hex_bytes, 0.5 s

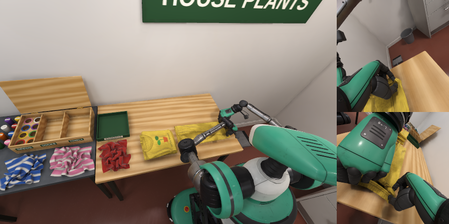R 524 956 730, -1 100 1, -99 0 -17, 0, tips 15 37 122, 16 57 123, 6 43 68, -10 40 60, -21 39 55. L 554 957 613, -1 100 1, -91 0 -40, 0, tips 15 -36 122, 17 -56 122, 7 -43 68, -10 -40 60, -21 -40 55. Base. Camera 971, 8 76 64, 99 -10 0

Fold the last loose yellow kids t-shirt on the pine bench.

7FC82E7FB800800800FFF8068367FA8057D47FD80280D7D67FB80F7E37FB80E7E38038327FE800800800FFF7FE7DC7FB80482F7F68017FF7DD8027F17E57FB7F27E2800800800
